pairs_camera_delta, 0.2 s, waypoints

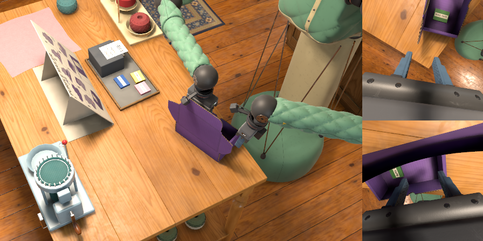R 72 -31 1914, -7 58 81, -76 -55 33, 65. L 215 66 1729, -22 50 84, 64 -57 51, 45. Base. Camera 1641, 6 -58 -81

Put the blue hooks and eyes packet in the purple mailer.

R: position x=-50 y=-40 z=+24 rotation rx=+0.2 ry=+0.0 rz=+0.0 grip=+5 | L: position x=+0 y=+0 z=+0 | base forward=+0 left=+0 turn_left=+0.0
